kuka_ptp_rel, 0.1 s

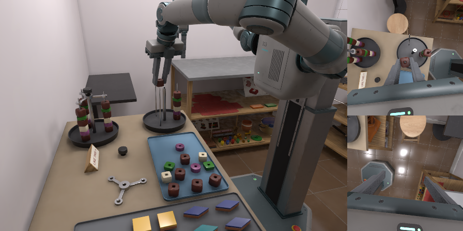R joints -6 114 17 124 -64 85 -142, 408 -444 237, 0 0 -100, 0 -100 0, 128. L joints 114 22 -104 97 -68 64 -3, 611 -19 221, 9 -31 -95, -96 -28 0, 29. Torso joints 679. Base. Camera 775 837 496, -23 -87 -44, -97 25 1

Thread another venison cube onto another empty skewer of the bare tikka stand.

R: PTP_REL {A1 0.04, A2 0.03, A3 0.02, A4 -0.05, A5 0.06, A6 0.05, A7 -0.04}
L: PTP_REL {A1 -0.04, A2 0.02, A3 -0.64, A4 0.26, A5 -0.12, A6 -0.69, A7 -0.01}
L: GRIP(26.4)
